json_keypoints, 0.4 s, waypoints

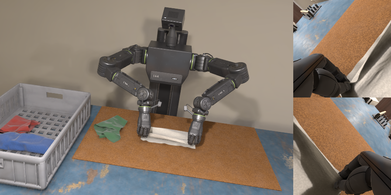R 590 -57 23, -13 -3 -99, 97 21 -14, 0, tips 13 35 105, 19 43 106, 4 41 106, -10 38 102, -23 40 92. L 594 169 22, -14 2 -99, -97 21 14, 0, tips 15 -35 105, 18 -43 106, 7 -42 107, -11 -38 102, -23 -40 92. Base. Camera 1860 22 807, -91 -7 -41, -12 99 10
{"right": {"points": [606.4, -52.8, 141.6, 580.6, -58.7, 24.2, 599.9, -54.4, 21.4], "thumb": [13.1, 35.4, 105.0], "index": [18.6, 43.0, 105.8], "middle": [4.1, 40.5, 106.4], "ring": [-10.5, 38.0, 102.3], "little": [-23.0, 40.0, 92.0]}, "left": {"points": [610.2, 165.6, 140.7, 583.9, 170.6, 23.3, 603.2, 166.4, 20.5], "thumb": [14.5, -35.4, 104.7], "index": [17.7, -42.8, 105.7], "middle": [7.0, -42.1, 107.3], "ring": [-10.8, -37.7, 101.7], "little": [-23.2, -39.8, 92.0]}, "base": [0.0, 0.0, 0.000]}

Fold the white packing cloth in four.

{"right": {"points": [619.7, -50.6, 138.9, 581.7, -58.4, 24.9, 600.7, -54.7, 20.0], "thumb": [15.3, 59.7, 93.8], "index": [16.0, 27.8, 99.1], "middle": [4.2, 31.5, 101.5], "little": [-23.6, 40.3, 91.9]}, "left": {"points": [623.6, 164.3, 138.5, 584.9, 170.9, 24.7, 604.0, 167.4, 19.8], "thumb": [15.6, -58.1, 93.4], "index": [16.3, -29.0, 100.0], "middle": [4.3, -32.1, 102.3], "ring": [-10.8, -37.6, 101.8], "little": [-23.3, -40.6, 92.0]}}
